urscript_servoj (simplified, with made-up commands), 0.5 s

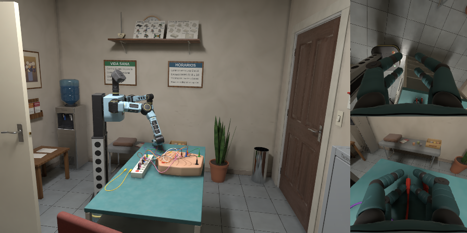R joints 89 -16 147 80 -79 -96 -75, 439 -107 28, -8 90 -42, 100 9 0, 17, tips 18 -16 131, 19 16 131, -19 10 131, -19 -12 131. L joints 60 78 -52 128 86 -104 -133, 372 319 206, 0 10 -100, 100 -1 0, 24, tips 19 20 131, 19 -20 131, -19 -20 131, -19 21 132. Torso joints 727. Base. Camera 372 -2173 693, 11 98 -19, 99 -11 2
right: servoj([1.5609, -0.2817, 2.5651, 1.3988, -1.3731, -1.6724, -1.3105])
right: rq_move(217)
right: set_thumb([0.018, -0.016, 0.131])
right: set_index([0.019, 0.016, 0.131])
right: set_middle([-0.019, 0.010, 0.131])
right: set_ring([-0.019, -0.012, 0.131])
left: servoj([1.0534, 1.3614, -0.9122, 2.2312, 1.5097, -1.8214, -2.3275])
left: rq_move(201)
left: set_thumb([0.019, 0.020, 0.131])
left: set_index([0.019, -0.020, 0.131])
left: set_middle([-0.019, -0.020, 0.131])
left: set_ring([-0.019, 0.021, 0.132])
set_torso([0.727])
set_base([0.000, 0.000, 0.0000])

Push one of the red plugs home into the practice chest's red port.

right: servoj([1.7935, -0.3299, 2.5081, 1.6352, -1.4164, -1.7989, -1.2958])
right: set_index([0.019, 0.017, 0.131])
right: set_middle([-0.019, -0.003, 0.125])
right: set_ring([-0.020, 0.003, 0.125])
left: servoj([1.0540, 1.3623, -0.9114, 2.2330, 1.5110, -1.8220, -2.3265])
left: set_ring([-0.019, 0.020, 0.132])
